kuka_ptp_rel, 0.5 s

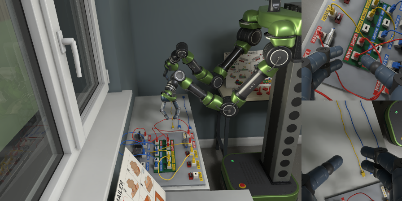R joints -27 43 100 141 111 15, 607 -50 266, -4 -22 -97, -96 28 -3, 27, tips 0 -22 145, 12 22 147, -12 21 146. L joints -11 29 99 136 91 1, 633 261 172, -7 53 -84, 95 28 10, 26, tips 0 22 146, 12 -21 147, -12 -21 147. Torso joints 491. Base. Camera 652 1489 877, 6 -90 -44, -100 -3 -8

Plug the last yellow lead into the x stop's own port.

R: PTP_REL {A1 3.83, A2 2.72, A3 -1.44, A4 3.63, A5 0.19, A6 -10.24}
L: PTP_REL {A1 -12.79, A2 0.95, A3 -12.83, A4 -2.52, A5 -3.53, A6 -12.46}
L: GRIP(27.1)
